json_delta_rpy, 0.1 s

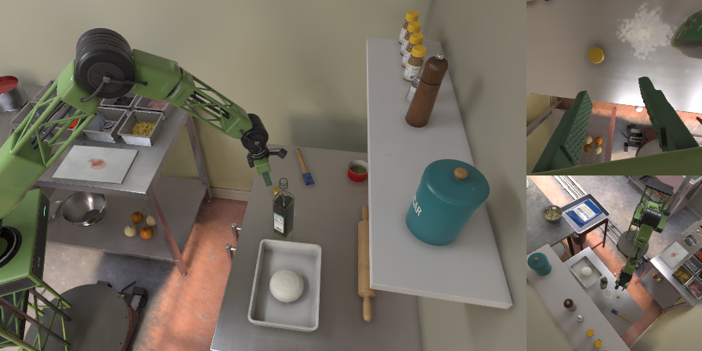R 980 13 144, 18 0 -98, -14 -99 -3, 56. Camera 743 -812 1141, 17 63 -75, 95 -30 -4

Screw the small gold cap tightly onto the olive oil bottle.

{"arm": {"position": {"x": 9.3, "y": 6.1, "z": -16.1}, "rotation": {"roll": -0.2, "pitch": 2.1, "yaw": 2.3}}}
